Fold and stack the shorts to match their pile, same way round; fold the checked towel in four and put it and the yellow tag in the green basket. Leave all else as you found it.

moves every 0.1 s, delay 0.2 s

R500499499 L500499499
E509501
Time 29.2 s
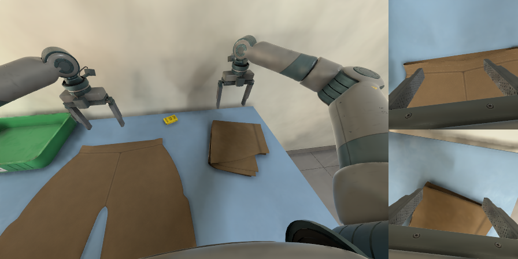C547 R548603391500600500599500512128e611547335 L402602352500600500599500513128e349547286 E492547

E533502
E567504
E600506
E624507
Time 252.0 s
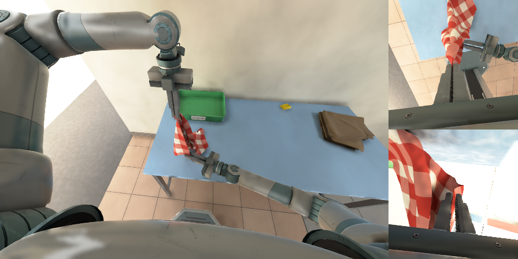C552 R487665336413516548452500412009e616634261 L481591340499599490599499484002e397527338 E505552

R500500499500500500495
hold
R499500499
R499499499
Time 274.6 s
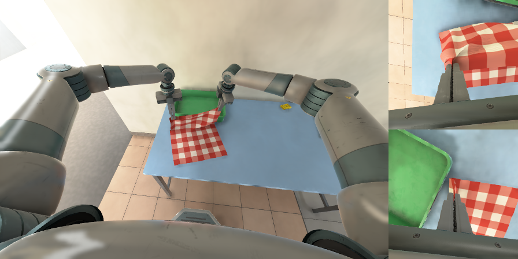C552 R539643401496598520520520404002e601562327 L468643383502600491598500521002e399556340 E505552

R505518479507500502500 L505518480504500501500
R505518479507500502500 L505518479503500501500
R505519479507500502500 L505518479504500501500e500509499
R505519479508500502500 L505519479504500501500e502508500
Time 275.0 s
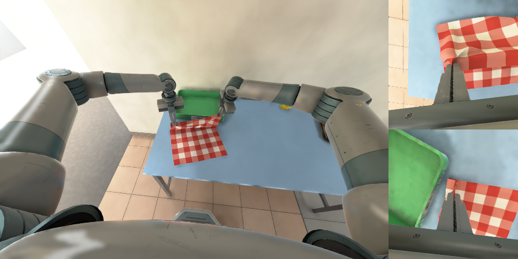C552 R541649395494596528519529406002e609565322 L469650377501600496598500521002e397559339 E505552

R504520479508500502500 L505519479504500501500
R504519479508500502500 L505519479504500500500
R505519479508500501500 L504520479504500500500
R504519479508499501500 L504520479504500500500
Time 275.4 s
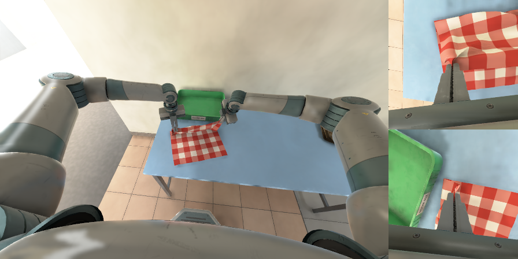C552 R542656388492593537519538409002e616571317 L471656370500600500598500521002e396562339 E505552

R504519479507499502500 L504519479503500501500
R504519479507500502500 L504519478503500501500
R505519479506500502500e511531478 L505518479503500501500
R504518479506500501500e510537474 L505518480503500501500
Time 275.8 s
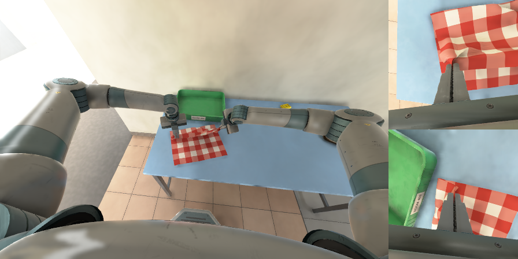C552 R544662382490589544519545413002e622578311 L472662364500600504598499521002e396566338 E505552

R504518480506500501500e510539471 L505518480503500501500
R504517481506500501500e508538470 L504517480503500501500
R504517481506500501500e507536470 L504517480503500500500
R504516481506500501500e506535469 L504516481503499500500
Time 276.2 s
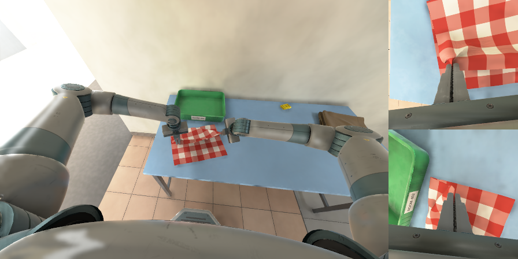C552 R545670374489585551518552417002e626589302 L474670356498600508598500521002e397571338 E505552

R504516482506500501500e505534468 L504516482
R504515483505500501500e504532468 L503515483502500501500
R503514484505500501500e502531468 L503514484502500501500
R503513485505500501500e501528469 L503513484503500501500
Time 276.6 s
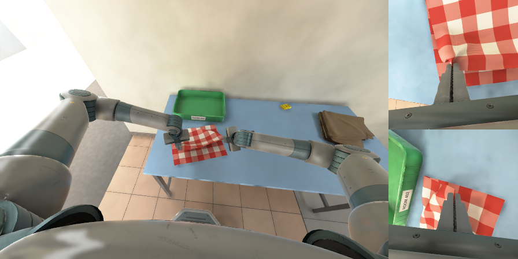C552 R546675369488582556517557420002e628601292 L475675351498599511598499521002e399576337 E505552

R503512486505500501500e501524472 L504512485
R503511487504500501500e501520475 L503511487502500500500
R502510488504500501500e500517478 L502511488502500500500
R502509489504500501500e499515479 L501509489
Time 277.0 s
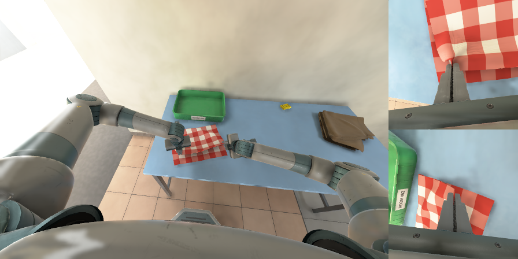C552 R548681363487578561516563424002e629611281 L477681345497599514598500521002e401581337 E505552

R501508490e498514481 L501508490
R501507491503500500500e498513484 L501506491501500500500
Re498509490 L501504494
hold
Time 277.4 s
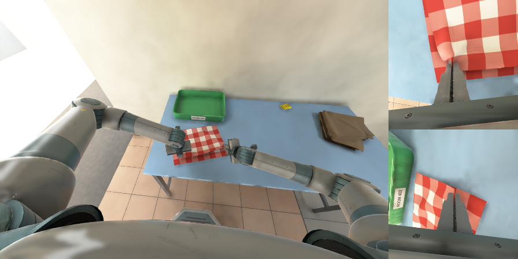C552 R549684360486575564516566426002e629616273 L477684341497599516598500521002e402584336 E505552

hold
hold
hold
hold
hold
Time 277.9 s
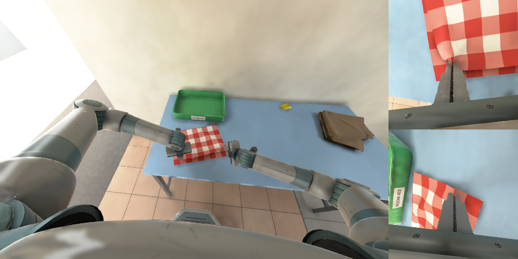C552 R549685359486574565516567427002e629618270 L478685340497599517598499521002e402586336 E505552

R499499500 L499499500
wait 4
R500499497 L500500496
R500500495e498506492 L500501494
R500500493501500501500e498509487 L500502491
R500501491e498510485 L500502489
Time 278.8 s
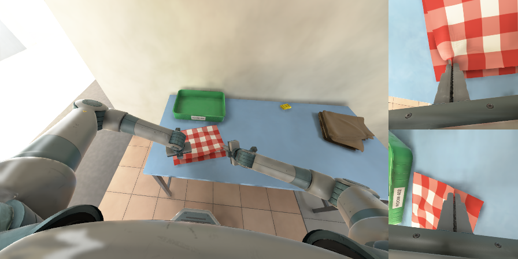C552 R549685359486574565516567427002e629618271 L478685340497599517598499521002e402586336 E505552

R500501491502500501500 L500504488
R501502490502500500500 L501505489
R501503490502500500500 L500507490e505504500
R501503490502500500500 L500507492e505504500
